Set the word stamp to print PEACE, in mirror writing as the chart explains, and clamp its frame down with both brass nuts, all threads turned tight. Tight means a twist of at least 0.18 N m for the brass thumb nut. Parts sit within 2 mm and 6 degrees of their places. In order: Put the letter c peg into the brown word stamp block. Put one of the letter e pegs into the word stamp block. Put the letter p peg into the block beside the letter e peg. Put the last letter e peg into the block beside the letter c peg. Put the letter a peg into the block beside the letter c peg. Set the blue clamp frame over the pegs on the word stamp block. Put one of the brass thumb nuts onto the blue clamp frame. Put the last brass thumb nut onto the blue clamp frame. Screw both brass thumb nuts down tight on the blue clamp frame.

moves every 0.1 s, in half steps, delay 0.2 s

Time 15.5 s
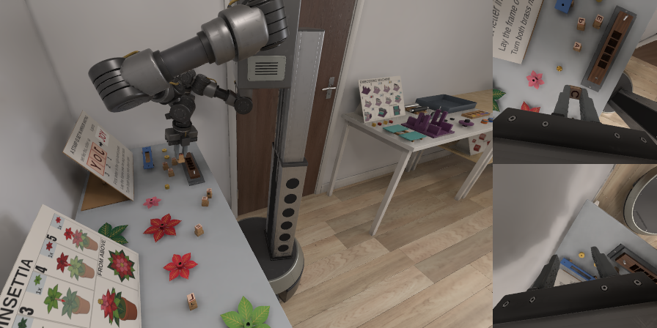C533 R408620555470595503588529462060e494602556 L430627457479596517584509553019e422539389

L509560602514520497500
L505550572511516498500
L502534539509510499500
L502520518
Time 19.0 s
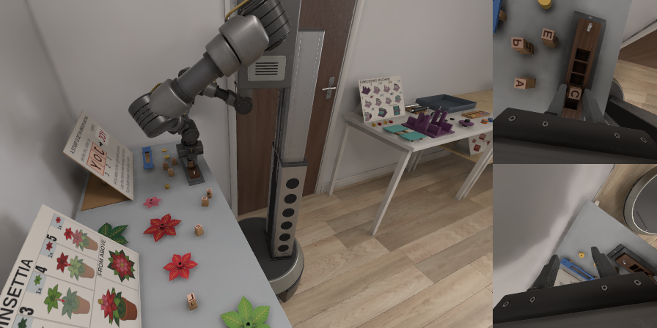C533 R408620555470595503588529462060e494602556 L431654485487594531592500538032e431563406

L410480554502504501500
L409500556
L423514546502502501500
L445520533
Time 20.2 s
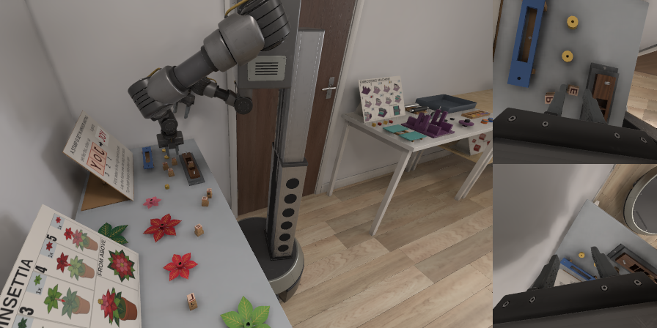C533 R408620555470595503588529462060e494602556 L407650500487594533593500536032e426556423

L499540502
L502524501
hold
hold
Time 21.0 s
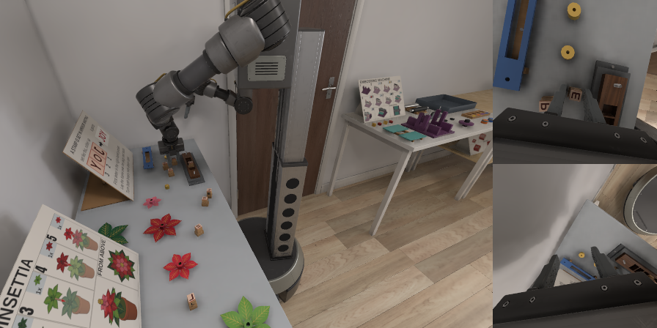C533 R408620555470595503588529462060e494602556 L407659500487594533593500536032e429561426

hold
hold
hold
hold
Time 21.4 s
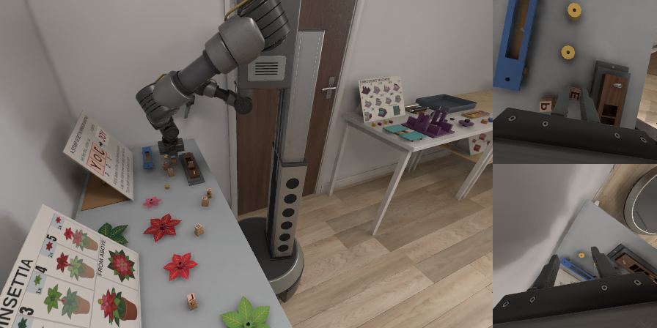C533 R408620555470595503588529462060e494602556 L407659500487593533593500536019e429561425

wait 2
L500474500
L503446499
L519422494
L543422488
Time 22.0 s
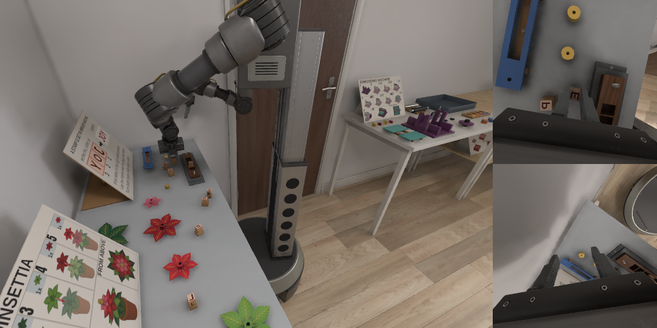C533 R408620555470595503588529462060e494602556 L407656500487593533593500536019e429560425

L570436483
L585458478498498499500
L582486479
L566506484
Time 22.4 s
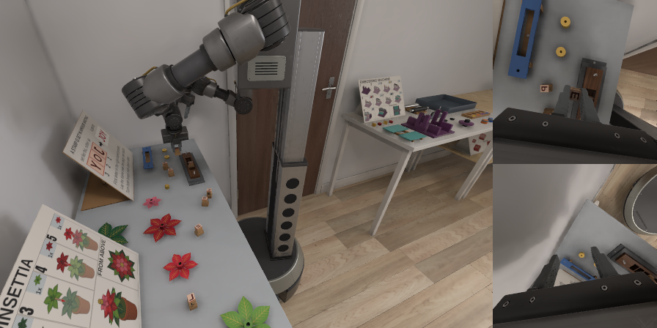C533 R408620555470595503588529462060e494602556 L416642498487593533593500536019e425554417

L540516491
L518514496
hold
L503502499
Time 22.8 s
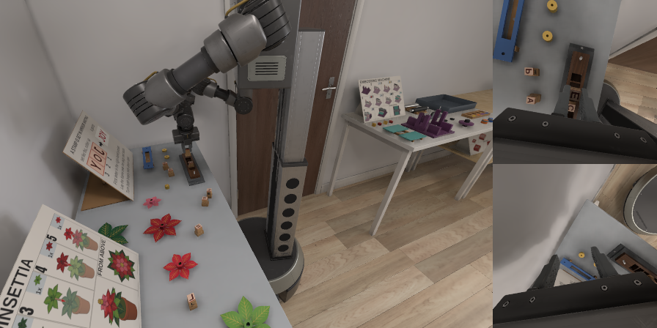C533 R408620555470595503588529462060e494602556 L427642495487594533593500537019e426557413

hold
hold
hold
hold
hold
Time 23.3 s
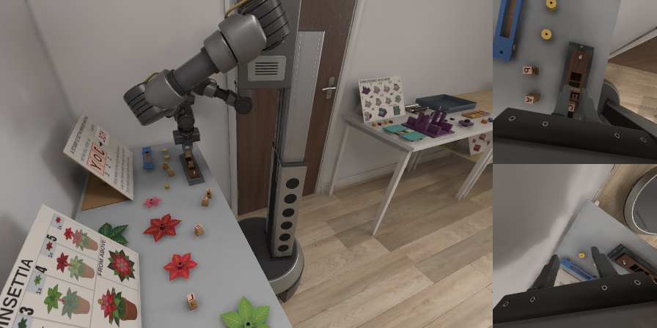C533 R408620555470595503588529462060e494602556 L427643495487594533593500537019e427557413

L498522510
L496542518498498499500
L497546514
L497532508
L500522500
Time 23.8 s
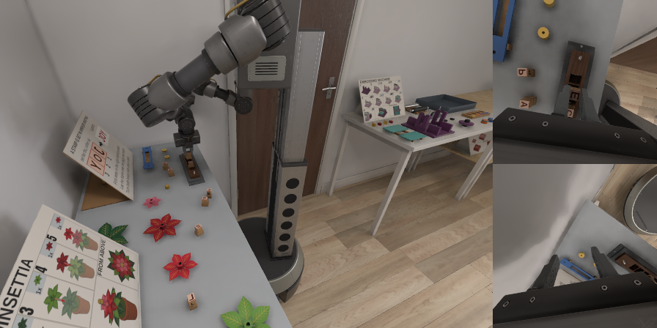C533 R408620555470595503588529462060e494602556 L427648497487594532593500538019e428559415

L498516499
L501510498
hold
hold
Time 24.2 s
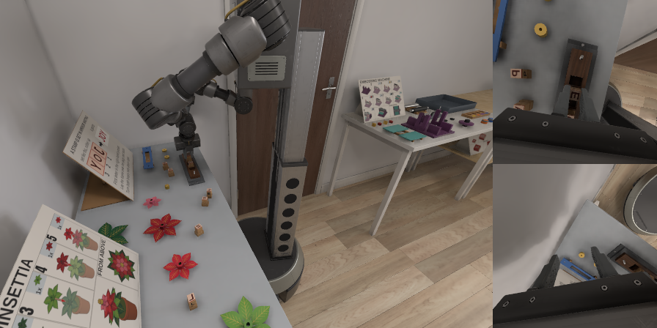C533 R408620555470595503588529462060e494602556 L427652497487594532593500538019e430562417

hold
hold
L500508500
L500514500500500500513
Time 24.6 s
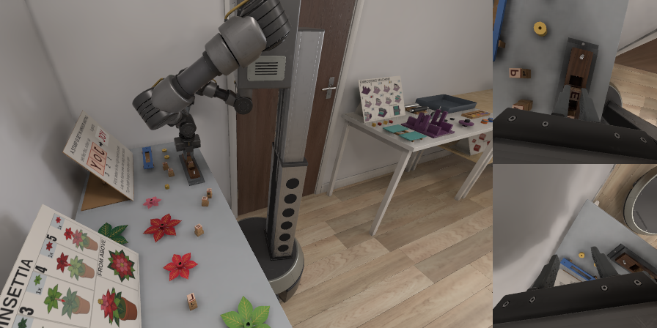C533 R408620556470595503588529462060e494602556 L427653497487594532593500538019e430562417

L500514500
hold
hold
hold
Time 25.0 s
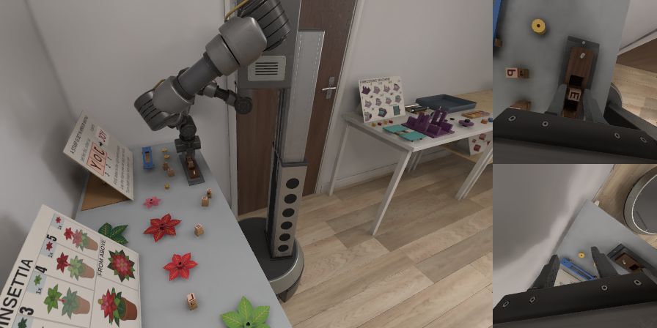C533 R408620555470595503588529462060e494602556 L427655497487594532593500538032e431563418

hold
R496510471503490497476 L503472492500496500500
R492520442505478493500 L509446482499488497500
R487528410505466493500 L523438451494472493500
R484530394504460495500 L541452419491454490504
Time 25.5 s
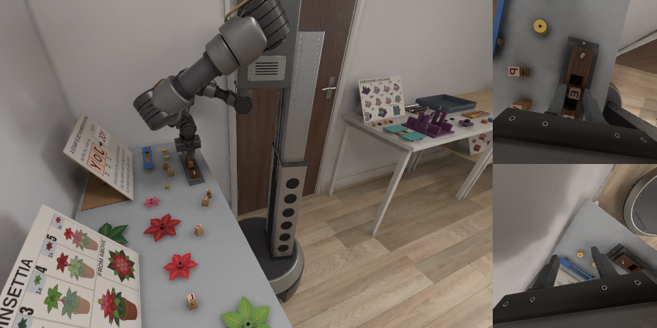C533 R408621552471596503590528466056e494602556 L427652496486594531592500540032e430563417

R484530381503456497500 L551466397493444489500e507502441
R485532379503454497500 L556478390495442490500
R482532380503454497500 L556490389495442490500
R481536384504454495500 L558498389496442488500
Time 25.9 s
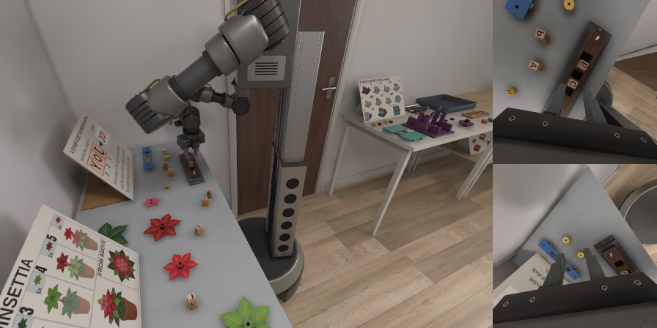C533 R405627532474597499596526492036e490602553 L435642481484596523576497565036e430561407

R483540385503454492500 L561506388497440486500
R485546386507454488500 L561514388495440483500e515494435
R489552391509456482500 L561522388491442479500e512488445
R490558400510456478500 L559528392488442476500e519494447
